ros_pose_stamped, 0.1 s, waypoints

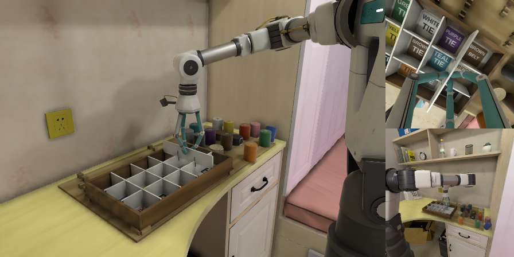R 465 -343 91, 1 1 -100, -40 -92 -2, 0, tips 0 -9 198, 5 3 198, -3 3 198. Base. Camera 199 515 494, 26 -91 -34, -96 -28 0
pose: {position: {x: 0.4646, y: -0.3426, z: 0.0906}, orientation: {x: -0.979, y: 0.204, z: -0.003, w: 0.008}}
gripper: {position: 0.0000}
thumb: {thumb_x: 0.0000, thumb_y: -0.0091, thumb_z: 0.1980}
index: {index_x: 0.0047, index_y: 0.0030, index_z: 0.1980}
middle: {middle_x: -0.0033, middle_y: 0.0027, middle_z: 0.1984}
base: {forward: 0.0000, left: 0.0000, turn_left: 0.000}

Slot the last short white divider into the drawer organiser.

pose: {position: {x: 0.4643, y: -0.3428, z: 0.0886}, orientation: {x: -0.978, y: 0.208, z: -0.003, w: 0.008}}
thumb: {thumb_x: 0.0000, thumb_y: -0.0061, thumb_z: 0.1970}
index: {index_x: 0.0007, index_y: 0.0000, index_z: 0.1960}
middle: {middle_x: 0.0007, middle_y: -0.0003, middle_z: 0.1964}
base: {forward: -0.0001, left: -0.0001, turn_left: 0.000}
